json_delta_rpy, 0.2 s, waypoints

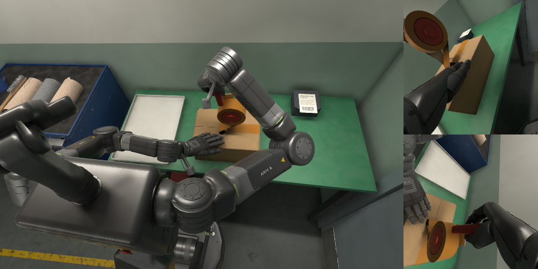R 424 -225 359, 30 -30 -91, 42 89 -15, 13, tips 11 27 124, 22 56 124, 4 55 123, -13 26 98, -14 29 78. L 290 -172 110, 7 -6 -100, -72 69 -9, 30, tips 55 -104 74, 27 -143 98, 5 -155 100, -17 -144 98, -40 -123 85. Base. Camera -105 -325 945, 51 18 -84, 16 -98 -12

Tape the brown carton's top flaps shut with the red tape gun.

{"right": {"position": {"x": -1.9, "y": 43.0, "z": -3.8}, "rotation": {"roll": 0.6, "pitch": 0.0, "yaw": -0.1}, "grip": 0.00, "thumb": {"thumb_x": 7.6, "thumb_y": 38.3, "thumb_z": -16.5}, "index": {"index_x": -2.7, "index_y": -22.3, "index_z": -11.1}, "middle": {"middle_x": 0.7, "middle_y": -3.6, "middle_z": -1.6}, "ring": {"ring_x": -1.1, "ring_y": -3.4, "ring_z": -4.5}, "little": {"little_x": 1.7, "little_y": 0.5, "little_z": -0.8}}, "left": {"position": {"x": -1.2, "y": 0.9, "z": -6.2}, "rotation": {"roll": 1.5, "pitch": 1.4, "yaw": 0.3}, "grip": 0.16, "index": {"index_x": -0.7, "index_y": 1.0, "index_z": 0.7}, "middle": {"middle_x": 0.0, "middle_y": 11.0, "middle_z": 11.0}, "ring": {"ring_x": 0.0, "ring_y": 1.0, "ring_z": 1.0}, "little": {"little_x": 0.0, "little_y": 0.3, "little_z": -0.7}}, "base": {"forward": -0.2, "left": 0.1, "turn_left": 0.0}}
